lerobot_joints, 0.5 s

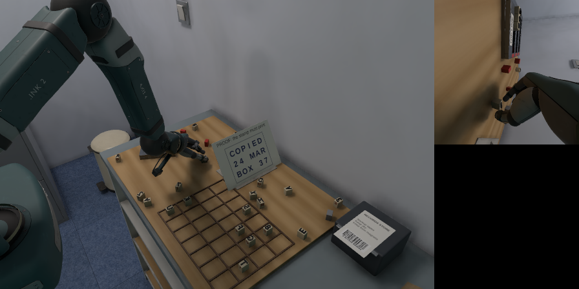R joints -26 56 113 -44 -63, 594 230 41, 68 -27 -68, 33 94 -5, 14, tips 15 26 124, 15 67 126, 6 44 74. Torso joints 717. Base. Camera 207 -482 655, 43 69 -58, 82 -57 -6
{"j1.pos": -25.6, "j2.pos": 55.7, "j3.pos": 113.3, "j4.pos": -44.2, "j5.pos": -62.9, "grip.pos": 15, "thumb_x.pos": 15.1, "thumb_y.pos": 26.4, "thumb_z.pos": 124.4, "index_x.pos": 15.3, "index_y.pos": 67.4, "index_z.pos": 125.8, "middle_x.pos": 6.0, "middle_y.pos": 44.2, "middle_z.pos": 74.1, "t1.pos": 716.5, "forward.pos": 0.0, "left.pos": 0.0, "turn_left.pos": 0.0}

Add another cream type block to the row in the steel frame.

{"j1.pos": -23.4, "j2.pos": 50.9, "j3.pos": 112.9, "j4.pos": -34.6, "j5.pos": -20.8, "grip.pos": 17, "thumb_x.pos": 15.2, "thumb_y.pos": 25.3, "thumb_z.pos": 124.4, "index_x.pos": 15.2, "index_y.pos": 68.9, "index_z.pos": 125.8, "middle_x.pos": 5.9, "middle_y.pos": 44.0, "middle_z.pos": 73.4, "t1.pos": 716.5, "forward.pos": 0.0, "left.pos": 0.0, "turn_left.pos": 0.0}
